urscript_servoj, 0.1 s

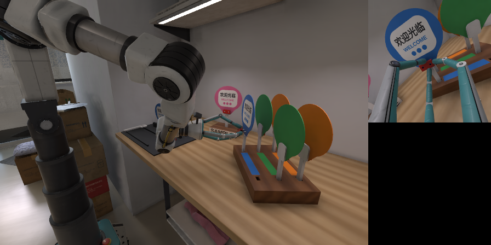R joints 59 53 -120 102 -20 -104 -72, 578 -442 956, 73 -68 -8, -39 -32 -86, 21, tips 0 -17 199, 13 7 198, -15 8 199. Torso joints 453. Base. Camera 5 -786 1209, 61 73 -31, 76 -65 -4
servoj([1.0363, 0.9325, -2.0863, 1.7887, -0.3493, -1.8179, -1.2619])
rq_move(225)
set_thumb([0.000, -0.017, 0.199])
set_index([0.013, 0.007, 0.198])
set_middle([-0.015, 0.008, 0.199])
set_torso([0.453])
set_base([0.000, 0.000, 0.0000])

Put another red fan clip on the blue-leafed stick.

servoj([1.0328, 0.9394, -2.0711, 1.7609, -0.3573, -1.7823, -1.2673])
rq_move(248)
set_thumb([-0.001, -0.005, 0.195])
set_index([0.005, 0.002, 0.195])
set_middle([0.000, -0.005, 0.193])
